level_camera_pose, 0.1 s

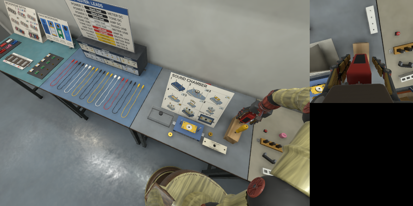R 592 845 335, 0 100 0, 81 0 -58, 75. Base. Camera 987, 0 88 47, 100 0 0
R648711334500600500581500442075 B500500500

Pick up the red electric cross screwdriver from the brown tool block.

R648711334500600500581500442035
